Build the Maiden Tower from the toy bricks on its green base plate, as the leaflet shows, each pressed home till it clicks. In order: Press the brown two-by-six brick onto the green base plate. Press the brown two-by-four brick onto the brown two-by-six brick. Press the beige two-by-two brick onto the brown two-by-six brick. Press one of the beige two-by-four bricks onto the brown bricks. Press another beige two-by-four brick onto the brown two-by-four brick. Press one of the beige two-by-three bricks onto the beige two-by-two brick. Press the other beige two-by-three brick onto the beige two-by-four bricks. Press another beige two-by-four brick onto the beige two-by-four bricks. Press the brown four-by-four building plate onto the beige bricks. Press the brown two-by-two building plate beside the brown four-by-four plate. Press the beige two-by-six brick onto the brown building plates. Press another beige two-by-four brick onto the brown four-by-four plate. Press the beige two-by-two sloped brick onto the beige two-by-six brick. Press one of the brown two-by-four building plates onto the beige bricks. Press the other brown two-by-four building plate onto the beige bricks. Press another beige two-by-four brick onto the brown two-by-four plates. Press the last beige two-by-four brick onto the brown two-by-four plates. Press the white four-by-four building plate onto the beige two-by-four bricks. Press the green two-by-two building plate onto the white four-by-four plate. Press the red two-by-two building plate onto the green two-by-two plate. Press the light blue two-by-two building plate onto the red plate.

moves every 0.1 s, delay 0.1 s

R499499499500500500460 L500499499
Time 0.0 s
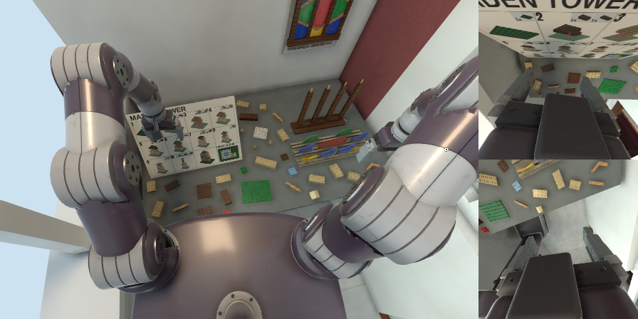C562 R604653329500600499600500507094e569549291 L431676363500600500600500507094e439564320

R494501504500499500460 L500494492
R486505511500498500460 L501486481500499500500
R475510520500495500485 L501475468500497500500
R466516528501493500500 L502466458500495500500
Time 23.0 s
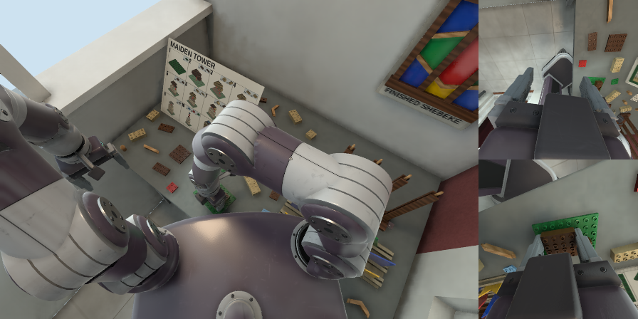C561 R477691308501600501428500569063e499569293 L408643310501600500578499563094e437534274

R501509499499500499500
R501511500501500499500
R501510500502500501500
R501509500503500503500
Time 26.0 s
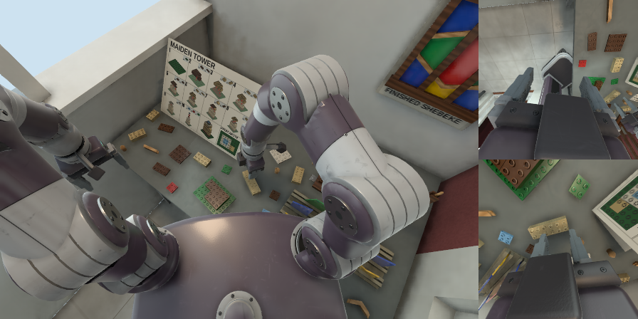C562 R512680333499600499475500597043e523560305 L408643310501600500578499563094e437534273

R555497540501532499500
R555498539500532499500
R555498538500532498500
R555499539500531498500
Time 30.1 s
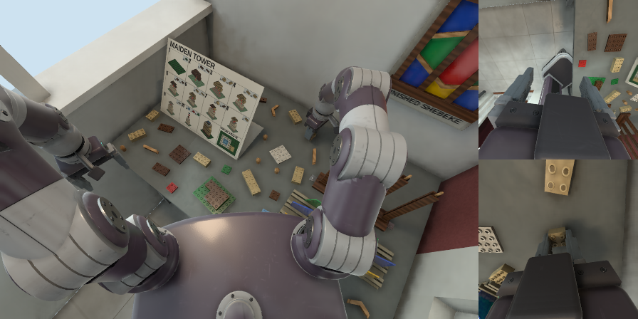C562 R573693377500600500575500566031e560585331 L408643310501600500578499563094e437534273

R490474493
R478480486
R463486479
R451489472499499501500
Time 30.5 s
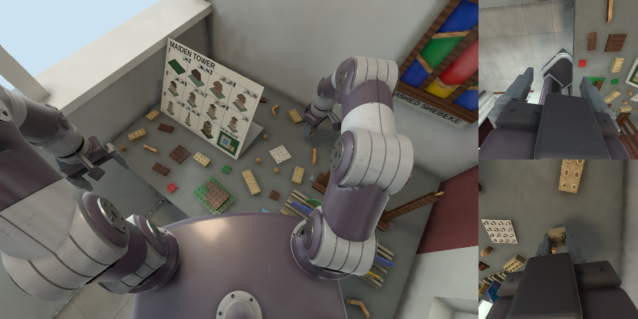C562 R566684374501600501575499566031e557577328 L408643310501600500578500563094e437534273

R445491468499498501500
R443492467
R443494467500499501500
R443495467500498501500
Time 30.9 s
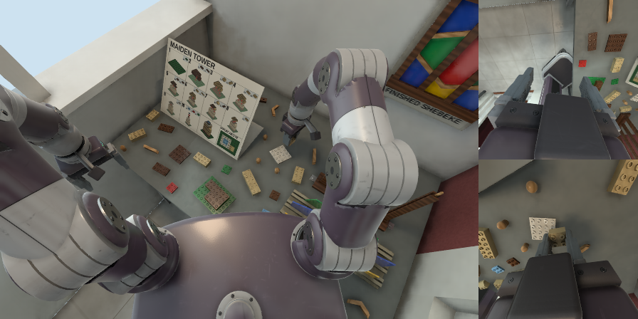C562 R544680362501600501574499568031e545567321 L408643310501600500578499563094e437534273

R442496467499498501500
R443497467
R443498467499498501500
R442498466e468498480 Le500499500
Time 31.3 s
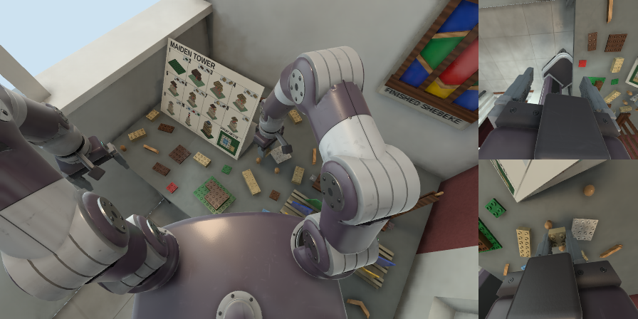C562 R520679348501600501572499569031e531562314 L408643310501600500578500563094e437534273

R443499467499498502500
R443499467
R444501467
R445502468499499501500
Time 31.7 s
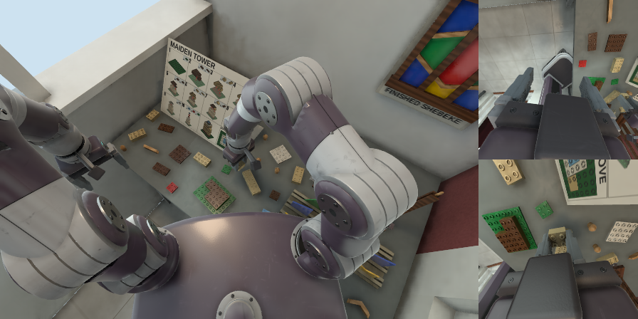C562 R496679335501600501571499571031e518561306 L408643310501600500578499563094e437534273

R450504471
R457505476499499502500
R471508483
R484509490
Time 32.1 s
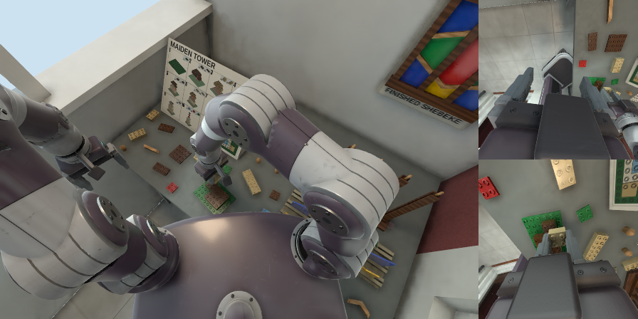C562 R477681324501600500570499572031e505564299 L408643310501600500578499563094e438534273

R493506496500500501500
hold
hold
hold
R501503498
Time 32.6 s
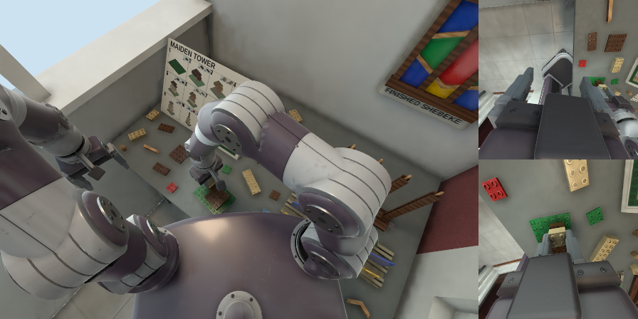C562 R474683323500600500570500572031e502566299 L408643310501600500578499563094e437534273

R502506497
R502506498
R502505499
R502505499
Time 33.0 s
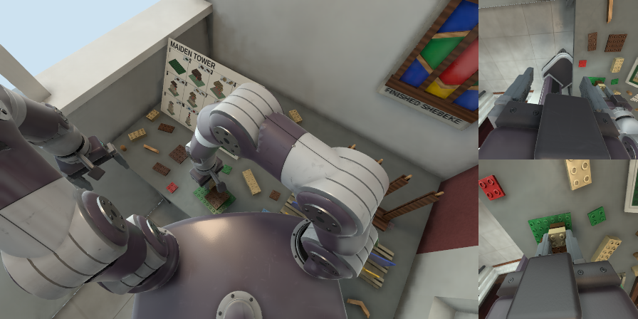C562 R474685322500600500570500572031e502567299 L408643310501600500578499563094e437534273

R501505499
R501505499
R501507499
R501508500
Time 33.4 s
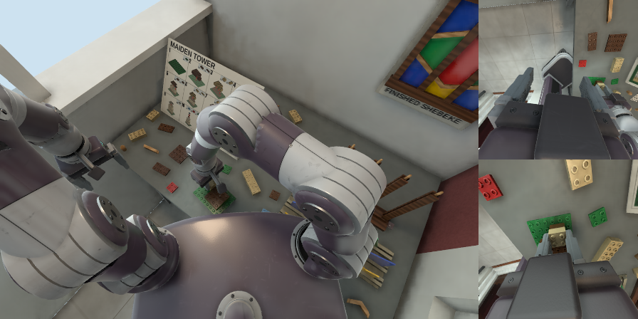C561 R474687322500600500570500572031e501569300 L408643310501600500578499563094e437534274

R501509500
hold
hold
R501505499
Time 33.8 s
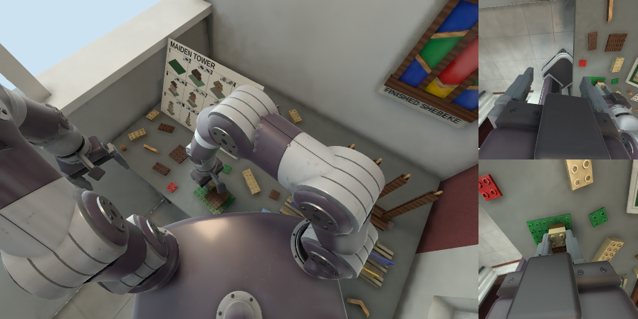C561 R474687323500600500570500572031e500569301 L408643310501600500578499563094e437534274

R501501499
R501500499
hold
hold
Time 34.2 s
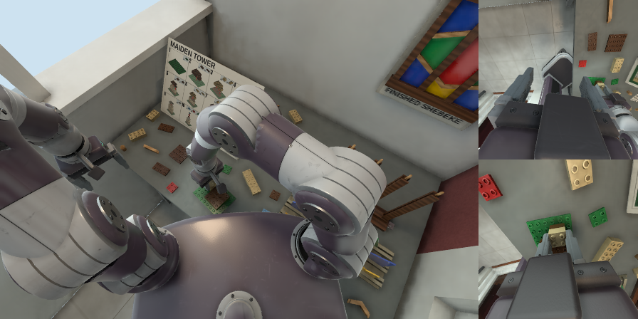C562 R475687322500600500570500572031e501569299 L408643310501600500578499563094e437534273

R501500499500500500515
R501500499500500500509
hold
R501499500
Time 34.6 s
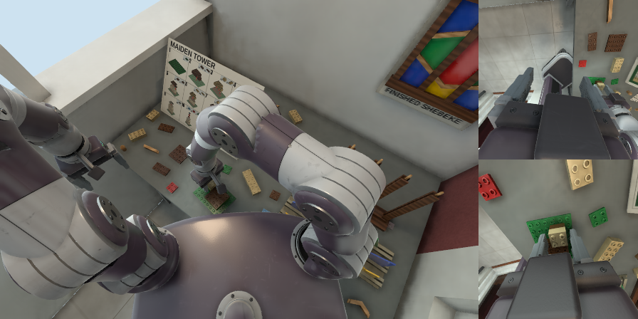C562 R475687322500600500570499572040e501569299 L408643310501600500578499563094e437534273

hold
hold
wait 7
R502489500
R504478500500501500500
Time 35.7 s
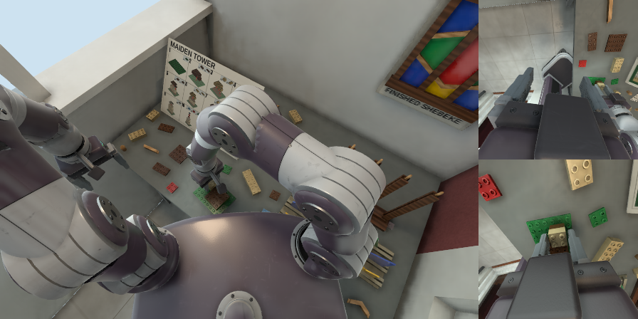C562 R475687322500600500570500572040e501569300 L408643310501600500578499563094e437534273

R511475505500505500500
R521479512500510500536
R534484521501517500500
R544489528501523500500
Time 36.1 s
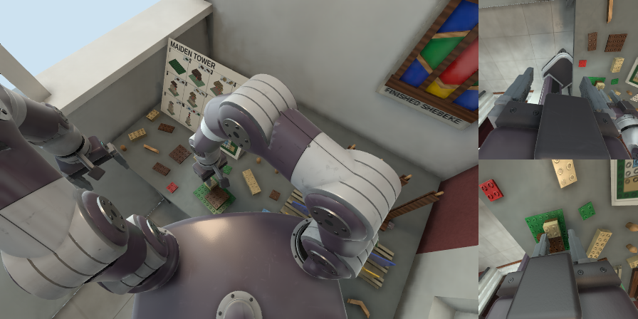C562 R479678325500600500575500566040e507562299 L408643310501600500578499563094e437534274

R550493531501526500500
R553497532502527500500
R554498534502528500500
R553499534502528500500
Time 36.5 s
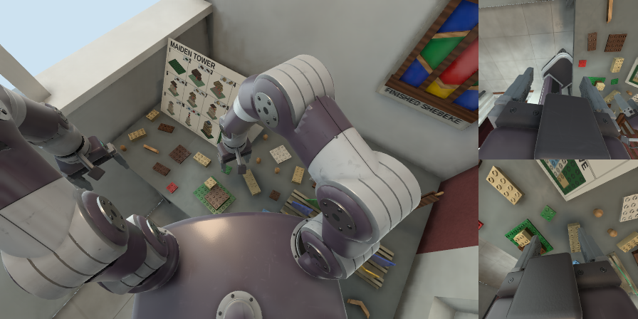C562 R498675337499600502593500536076e519558304 L408643310501600500578499563094e437534273

R553500535502529500500
R552500536502529500500
R551499540502530499500
R547500542502531499500
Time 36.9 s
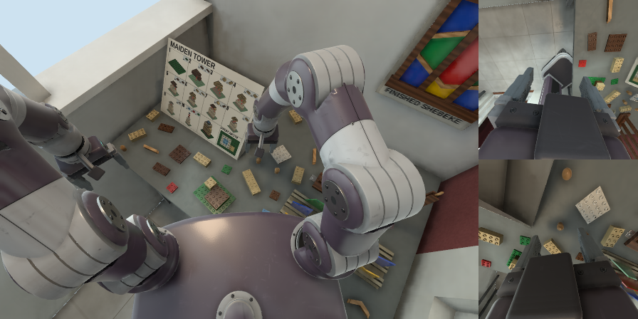C562 R520675352499600504600501495076e531560311 L408643310501600500578499563094e437534273

R544500546502532499500
R541500548501532498500
R539500550501533498500
R538501551502534498500
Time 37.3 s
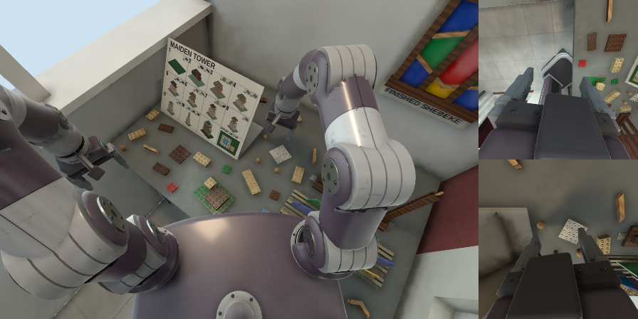C562 R538675370502600504588500452076e540566321 L408643310501600500578499563094e437534273

R537503551502533498500
R535505549502532497500
R529510541502527497500
R523514532503521498500
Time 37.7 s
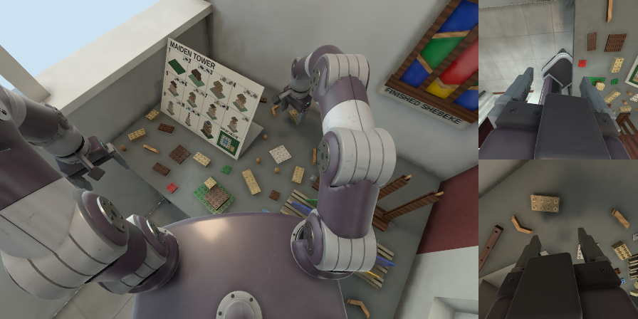C562 R553676391507600503556499417076e546579332 L408643310501600500578499563094e437534273

R514516520503513499500
R507514511502507499500
R502509504
R501503501
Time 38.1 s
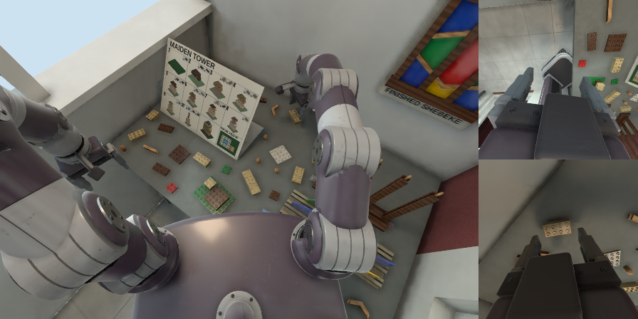C562 R559682400509600503536499407076e549592338 L408643309501600500578499563094e437534273

hold
hold
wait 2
R499499499
hold
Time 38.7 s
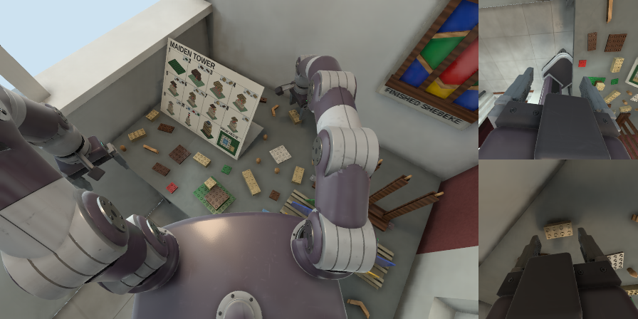C562 R560683401510599504536500407076e549593338 L408643309501600500578499563094e437534273

hold
hold
R500507500
R500515500500498500500
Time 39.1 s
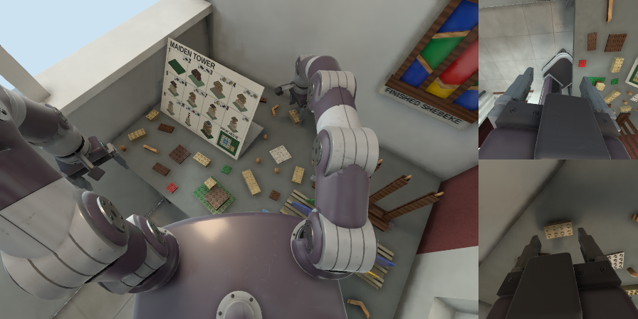C562 R560684401510599504536500407076e549592338 L408643310501600500578499563094e437534273

R500519499
R501518499
R501514499
R500508499
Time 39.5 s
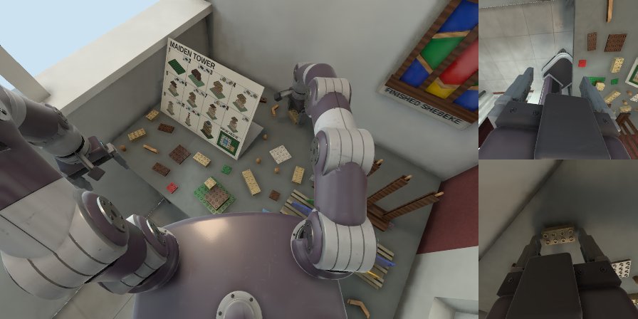C562 R560691401510599504538500407076e549598339 L408643309501600500578499563094e437534273

R500503500
hold
hold
hold
R500499499500500500460
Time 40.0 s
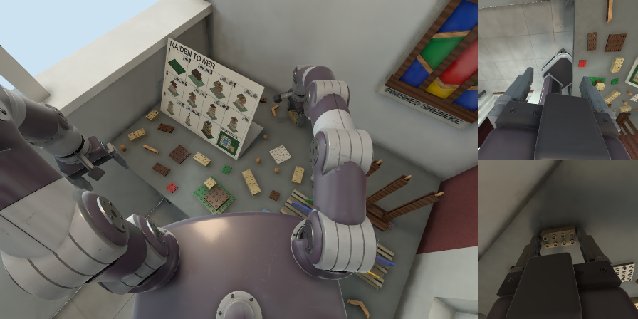C562 R560693401510599504538500407076e549600340 L408643309501600500578499563094e437534273

R500499499500500500460
R500499499500500500460
R500499499500500500490
R500499499500500500490
R500499499500500500490
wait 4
R500488499
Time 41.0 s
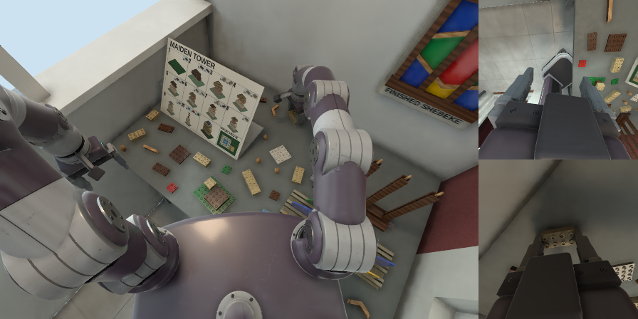C562 R560693401510599504538500407063e549600340 L408643309501600500578499563094e437534273

R500477498
R498471495501501501500
R494470491501502503500
R489464484502505506500
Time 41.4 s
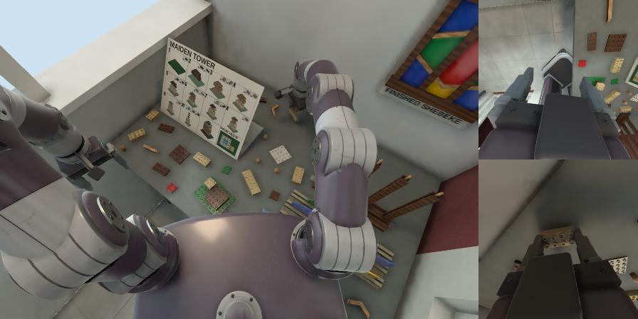C562 R559686401509599505537501407063e549593338 L408643309501600500578499563094e437534273

R484458478504507509500
R481455472505509512500
R479456470505509513500
R480462471505508512500
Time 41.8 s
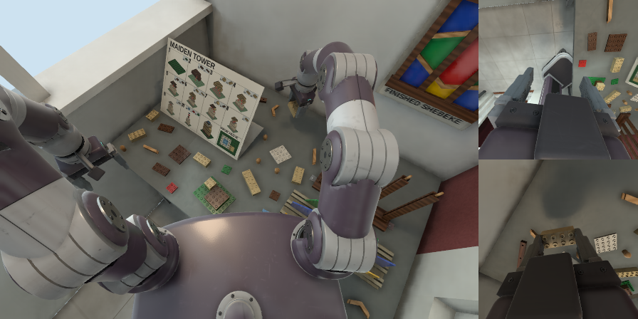C562 R553670393499599511528511405063e549573329 L408643309501600500578499563094e437534273

R482471474504507509500
R485486479502505506500
R489497485501503504500
R495501492
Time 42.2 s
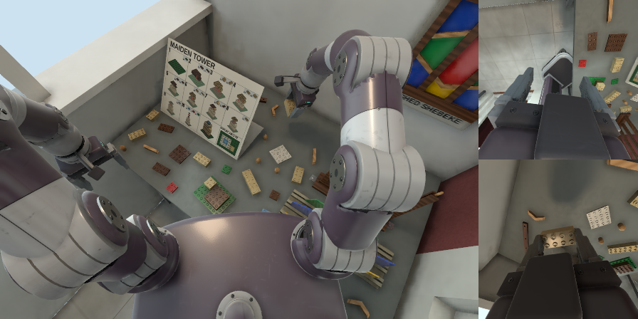C562 R545658382488598518516520403063e548559317 L408643310501600500578499563094e437534273

hold
hold
R500499499
hold
B497504495
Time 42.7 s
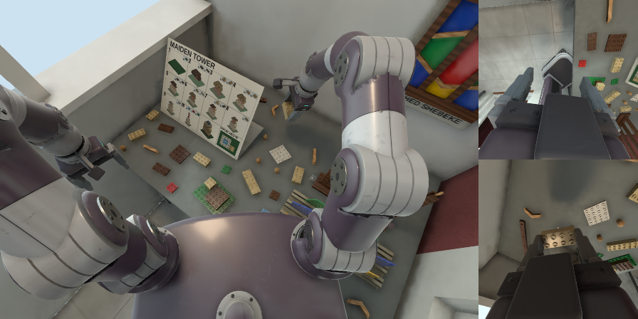C562 R544659380486597519515521403063e548558316 L408643310501600500578499563094e437534273

B493512486
B487521474
B482530464
B478538455
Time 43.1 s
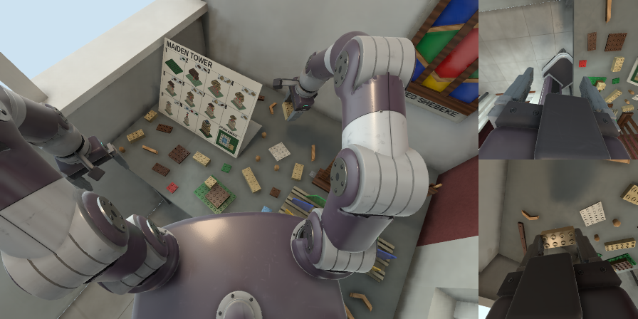C562 R543659380486597518515520403063e546558315 L407643309500600500578500563094e436534272

B475545447
B472551439
B470556434
B468560430
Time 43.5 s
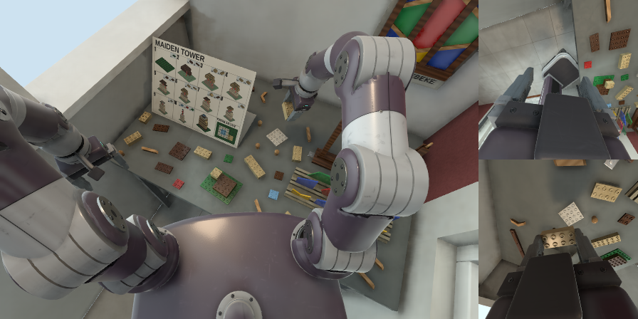C562 R544659380486597519515521403063e547558316 L407643310500600500578500563094e437534273

L499500499 B466562427
B466561428
R500500500 B467561429
B469558432
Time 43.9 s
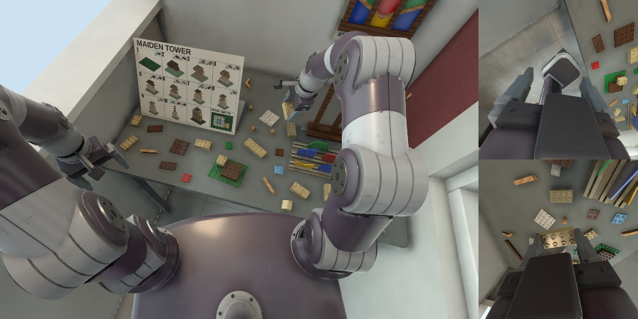C562 R544658381486597519515521403063e548559316 L408643310501600500578499563094e437534274

B471554435
B473548442
B476543449
B479536457
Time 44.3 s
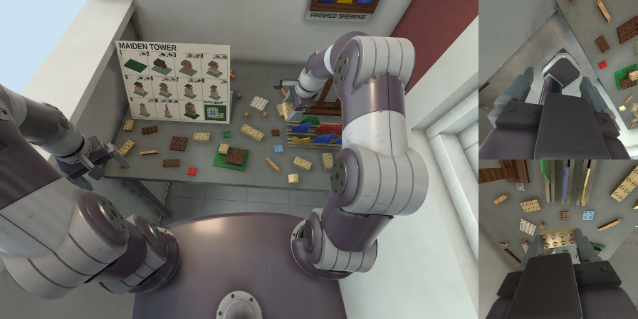C561 R544658381486597519515521403063e548559316 L408643310501600500578499563094e438534274

B484527467
B489519478
B495510489
hold
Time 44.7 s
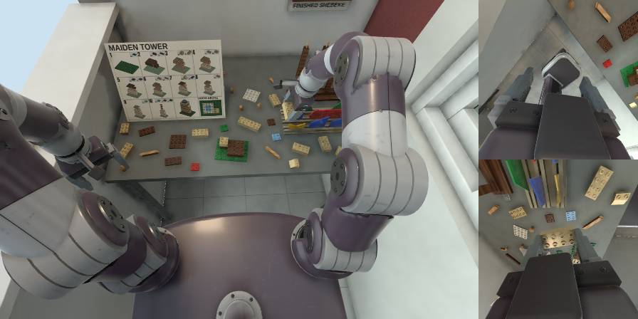C561 R544658381486597519515521403063e549559317 L408643310501600500578499563094e438534274

hold
hold
hold
hold
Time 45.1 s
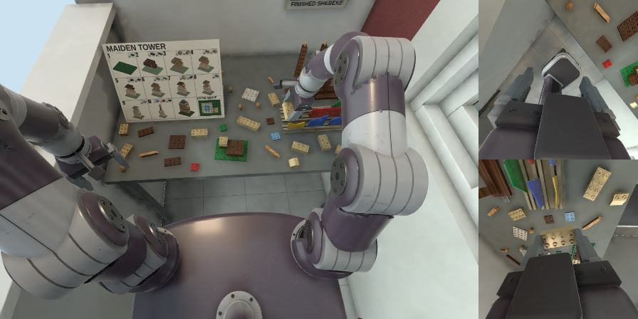C562 R544659380486597518515520403063e547559316 L408643310501600500578500563094e437534273

R487502494499501499500
R474506490498502498500
R460510485497504496500
R450513482495507494500
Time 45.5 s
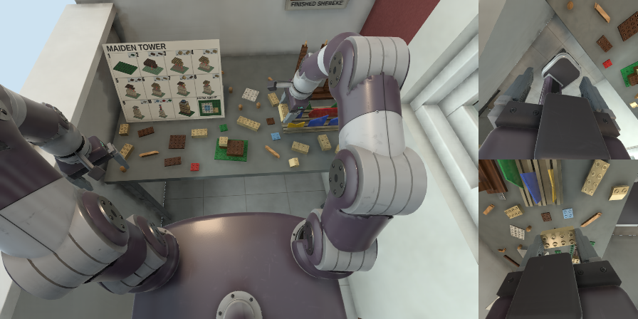C562 R539660379488598517514519403063e544558316 L408643310501600500578499563094e437534273

R443515479494508493500
R443517479493509492500
R443519479493509492500
R445520480493509493500
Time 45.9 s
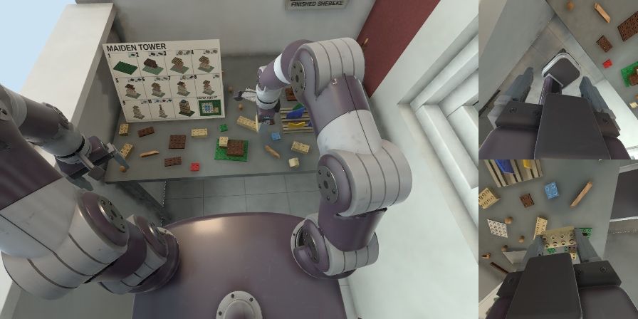C562 R516667371501599510504510401063e529561317 L408643310501600500578499563094e437534273

R451520482494507495500
R459519484495505497500
R473517489497503499500
R486515494499502500500
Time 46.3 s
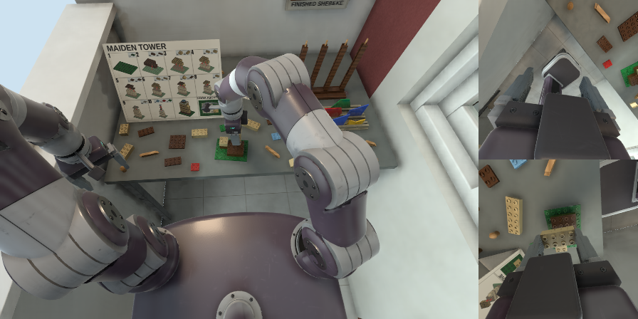C562 R496675364511599501495501400063e514570319 L408643310501600500578499563094e438534273

R495508498
hold
hold
hold
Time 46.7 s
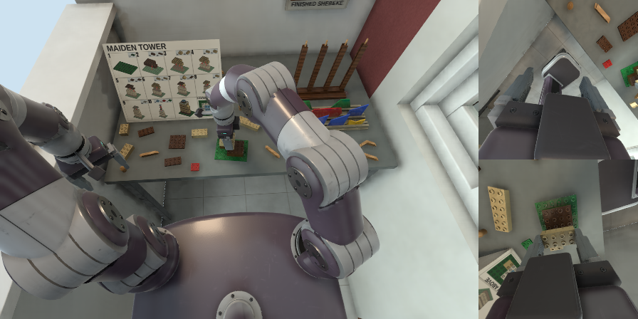C562 R491679363511599500493500400063e510574319 L408643310501600500578499563094e437534273

hold
hold
R502499499
R503499499
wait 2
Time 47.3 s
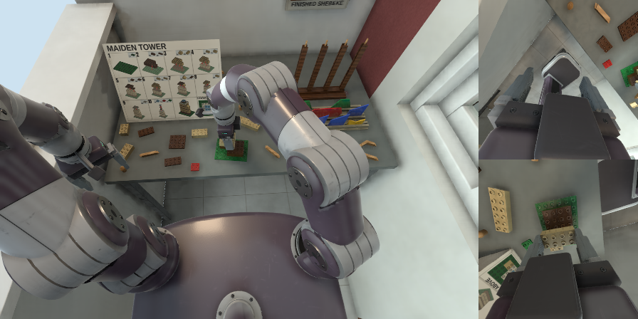C562 R492679363511599500493500400063e511574319 L408643310501600500578499563094e437534273

hold
R502504498
R504508496500501500500
R503510497
R501509498
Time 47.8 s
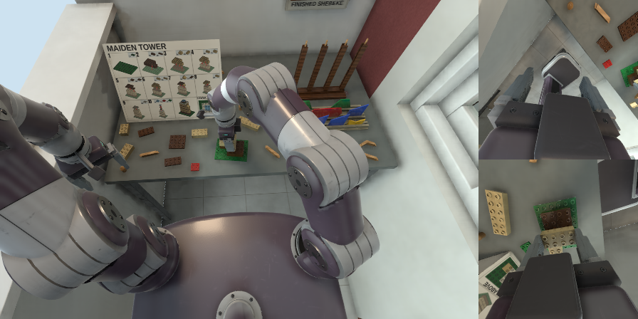C562 R493682362511599499492500400063e511575320 L408643310501600500578499563094e437534273

R500508499
R499506500
R500504500
R500503499
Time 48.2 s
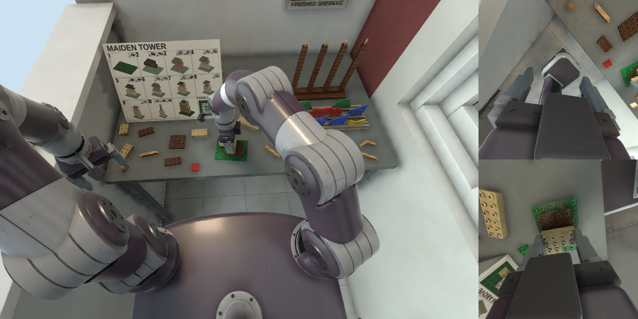C562 R492685362511599499492500400063e510577320 L408643310501600500578499563094e437534273

R501503499
R501505499
R501508500499500501500
R501510500498500501500
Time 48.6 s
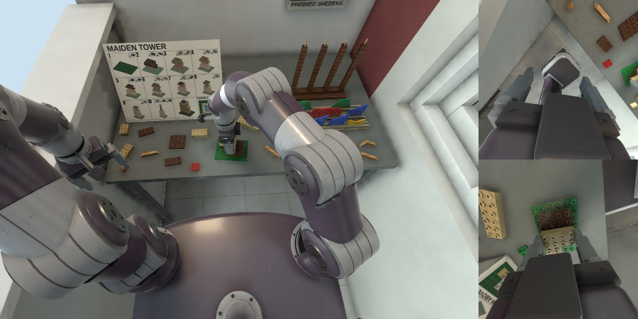C561 R492686362511599500492500400063e510578321 L408643310501600500578499563094e437534274

R501513499498500500500
R501514499500500499500
R501513499502500498500
R501513500503500499500
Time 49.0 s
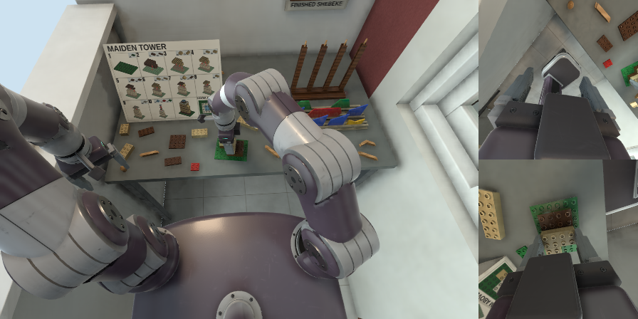C561 R492687363511599499492500400063e509580323 L408643310501600501578499563094e437534275

R501512500503500500500
R501511500502500502500
R501506499500500502500
R501500499499500501500
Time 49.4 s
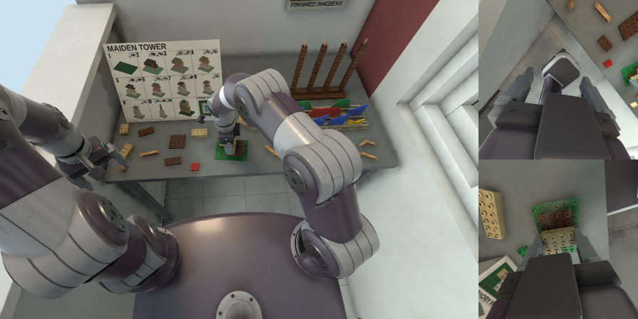C561 R492687363511599501492502400063e509579322 L408643310501600500578499563094e437534274

R501499499
hold
R501499499499500500500
hold
